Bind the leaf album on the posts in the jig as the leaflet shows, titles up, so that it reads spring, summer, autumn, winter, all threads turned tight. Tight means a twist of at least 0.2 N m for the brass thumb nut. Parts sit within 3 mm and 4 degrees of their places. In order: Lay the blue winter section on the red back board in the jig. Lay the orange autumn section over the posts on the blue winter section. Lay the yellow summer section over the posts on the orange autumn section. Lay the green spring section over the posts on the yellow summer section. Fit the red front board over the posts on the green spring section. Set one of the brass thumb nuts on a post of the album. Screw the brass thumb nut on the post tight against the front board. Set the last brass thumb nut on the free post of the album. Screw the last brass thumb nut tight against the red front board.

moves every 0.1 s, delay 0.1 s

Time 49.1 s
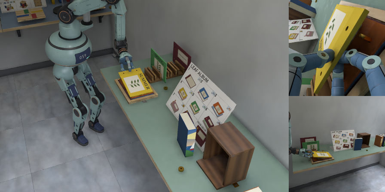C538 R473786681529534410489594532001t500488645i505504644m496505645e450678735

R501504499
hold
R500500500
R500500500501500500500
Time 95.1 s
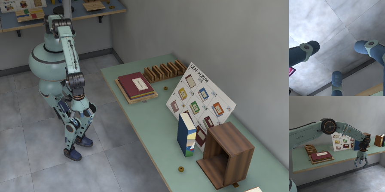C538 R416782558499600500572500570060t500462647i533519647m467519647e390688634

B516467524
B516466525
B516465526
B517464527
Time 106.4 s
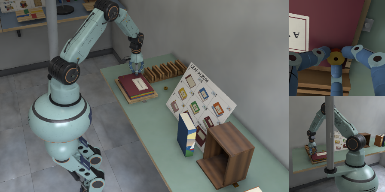C538 R485789682500600500503500600020t500481646i516508647m485508646e450662635

R501502499500554500500
R500502499500553500500
R500501499500554500500
R500501499500554501500
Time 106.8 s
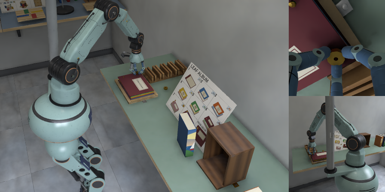C538 R485789682500600500574500567020t500481646i516508647m485508646e450662635

R500502499500554501500
R500501499500553500500
R500501499500553500500
R500502499500554500500
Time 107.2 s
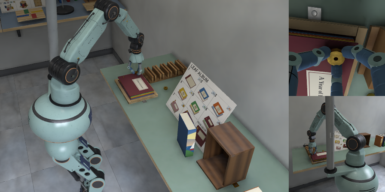C538 R485789682500600500600500492020t500481646i516508647m485508646e450662634

R500501499500554500500
R499501500500553500500
R499501500500554500500
R499501500500554500500
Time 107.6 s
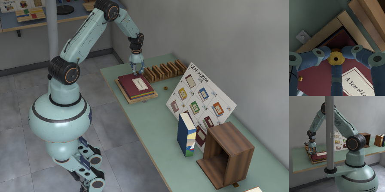C538 R485789682500600500563500422020t500481646i516508647m485508646e450662634

R499501500500553501500i484491491m513487491
R499501500500553501500
R499501500500554500500
R499501500500542500500
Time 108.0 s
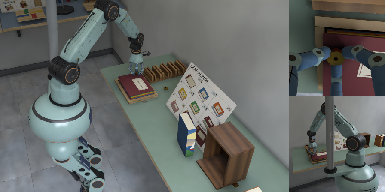C538 R485789682500600500487500401020t500481646i515508646m485508646e450662634

R500501500500520500500
R500501500
Ri486490492m514488491
hold
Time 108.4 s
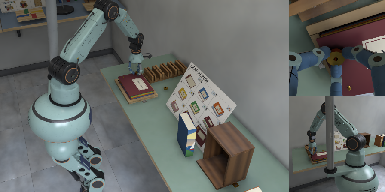C538 R485789682500600501459501409020t500481646i515509646m484508647e450661634

R500500500500496500500t500508497i493494496m508494496
R500499500499491500500t500501500i499500500m500499500
R500499500499477500500t500498500i502501500m498501500
R500499501500457500500t500496500i503502500m497502500
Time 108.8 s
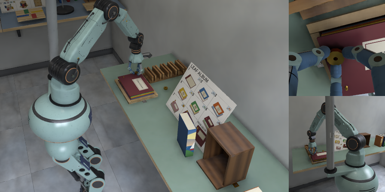C538 R485789681500600500469500405022t500479647i516509647m483508647e450661634

R500499500500445500500t500494499i506503499m494504499
R500500500500442500500i506503500m495504500
R500500500500441500500t500499500i504502500m497503500
R500500500501441500500
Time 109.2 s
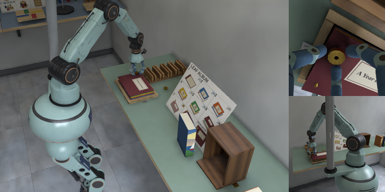C538 R485788682500600500548500412035t500473646i521513646m478511647e450661634

R500500500501442500500
R500500500500441500500
R500500500500441500500
R500501501500442500500
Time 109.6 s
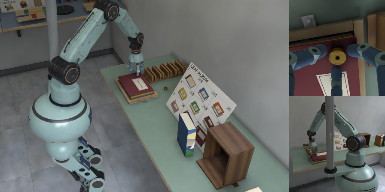C538 R485788682500600500598500482035t500475647i522513647m478512647e450661634

R500501500500441500500
R500500500500441500500
R500500500500441500500
R500500500500442499500
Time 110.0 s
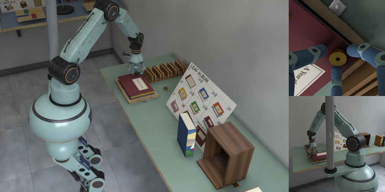C538 R485789682500600500575500566035t500475647i522513647m478512647e450661634

R500500500500442499500
R500500500500441500500
R500500500500441500500
R500500500500441500500
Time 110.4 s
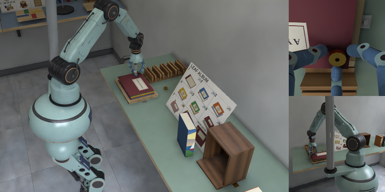C538 R485789682500600500508500600035t500475647i522513647m478512647e450661634

R500500501500441500500
R500500501500441500500
R500500500500442500500
R500500500500442499500
